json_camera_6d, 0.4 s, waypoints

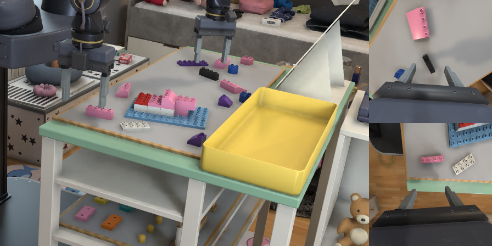R -219 -54 1339, -12 92 37, 97 19 -18, 74. L 76 -188 1792, -12 92 37, -95 1 -32, 74. Base. Camera 545, 12 -92 -37
{"right": {"position": [-0.219, -0.054, 1.339], "rotation": [0.233, -0.338, 0.912, 0.965, 0.193, -0.175], "gripper": 0.074}, "left": {"position": [0.076, -0.188, 1.792], "rotation": [0.302, 0.386, -0.872, -0.946, 0.011, -0.323], "gripper": 0.074}, "base": [0.000, 0.000, 0.000]}

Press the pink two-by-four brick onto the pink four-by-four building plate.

{"right": {"position": [-0.219, -0.053, 1.338], "rotation": [0.233, -0.338, 0.912, 0.965, 0.193, -0.175], "gripper": 0.074}, "left": {"position": [0.110, -0.216, 1.894], "rotation": [0.803, 0.306, -0.512, -0.585, 0.236, -0.776], "gripper": 0.074}, "base": [0.000, 0.000, 0.000]}
